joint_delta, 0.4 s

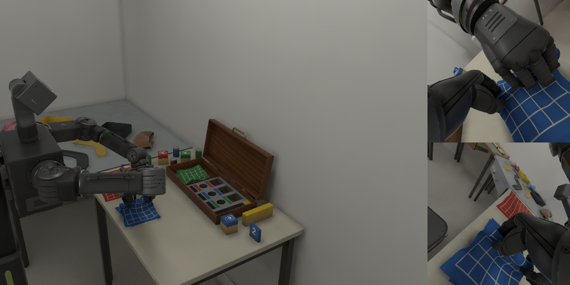R joints 91 30 -119 111 93 -27 -20, 392 8 53, 0 0 -100, -6 100 0, 2, tips 13 35 103, 18 50 105, 4 49 105, -11 46 102, -23 46 92. L joints 75 33 -96 94 96 -44 -33, 481 13 55, 0 0 -100, -6 100 0, 1, tips 14 -34 103, 18 -48 105, 4 -46 105, -10 -42 103, -23 -43 92. Torso joints 716. Base. Camera -119 -1412 1048, 50 75 -42, 84 -55 2

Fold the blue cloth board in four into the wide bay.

R541516524526527470521498t501511495i499492497m500496498r500500500l500500500 L531503525510531456495499t501487495i499509496m500504498r500500500l500500500 B500500500
